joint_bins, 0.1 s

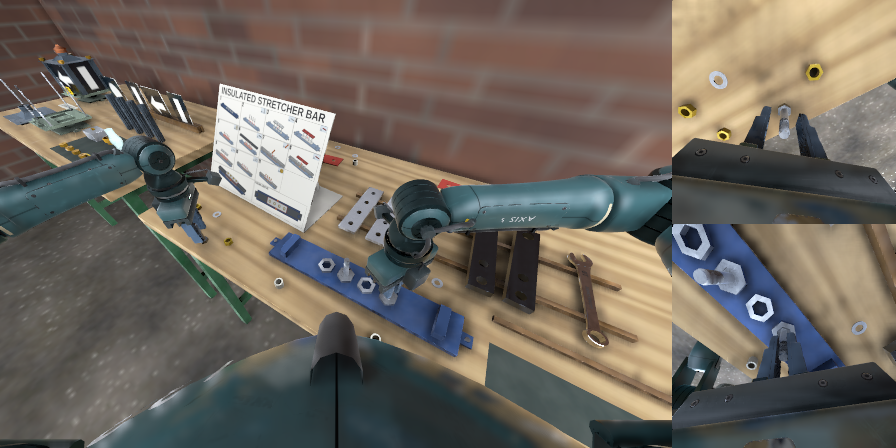R joints 86 38 -94 128 -97 87 -121, 324 -107 52, 1 -1 -100, 52 -85 1, 10. L joints 76 59 -80 91 82 -88 -43, 488 346 36, 0 0 -100, -96 -27 0, 36. Torso joints 374. Base. Head 0 46. Camera 110 0 453, 70 0 -72, 0 -100 0

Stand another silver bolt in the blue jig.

128 128 128 128 128 128 128 0 131 128 124 128 130 129 128 84 128 128 128 128 128 128
